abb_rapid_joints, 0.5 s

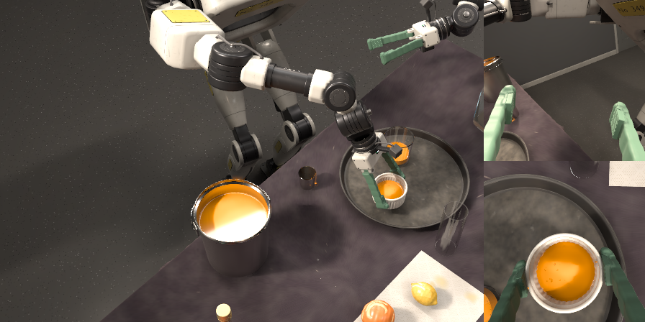R joints 140 -1 -109 58 -55 9 -58, 797 41 59, 39 27 -88, 56 -83 -1, 91. L joints 84 67 -34 118 -48 54 -142, 455 200 204, -20 -96 -19, -86 26 -43, 124. Torso joints 307. Camera 1684 -681 1585, -59 21 -78, 42 91 -7
T_ROB_R: MoveAbsJ [140.3,-1.4,-109.2,58.0,-54.9,9.3,-57.7], vmax, fine, tool0;
T_ROB_R: g_MoveTo 90.8;
T_ROB_L: MoveAbsJ [83.7,67.5,-34.2,117.8,-48.3,53.9,-141.9], vmax, fine, tool0;
T_ROB_L: g_MoveTo 124.0;
Set_torso [307.1];

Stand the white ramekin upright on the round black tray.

T_ROB_R: MoveAbsJ [138.9,-1.8,-109.5,58.2,-54.0,7.9,-57.4], vmax, fine, tool0;
T_ROB_R: g_MoveTo 81.9;
T_ROB_L: MoveAbsJ [83.6,67.5,-34.1,117.8,-48.2,53.8,-141.9], vmax, fine, tool0;
